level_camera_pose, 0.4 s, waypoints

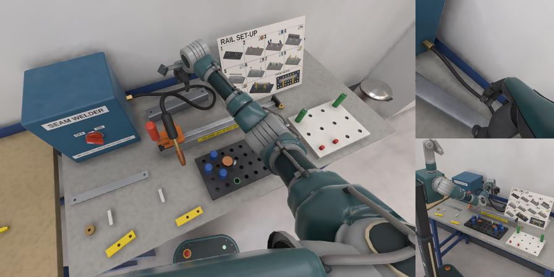R -96 552 578, 1 100 0, -48 0 88, 43, tips 15 17 124, 24 76 126, 6 75 126, -10 40 66, -22 39 60. Base. Head -9 59. Camera 701, 0 86 51, 100 0 0
R476638394501600500452500588043t500500500i500500500m500500500r500500500l500500500 B500500500 E500500

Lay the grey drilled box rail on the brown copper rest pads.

Ri500499500l501500499 B507543501
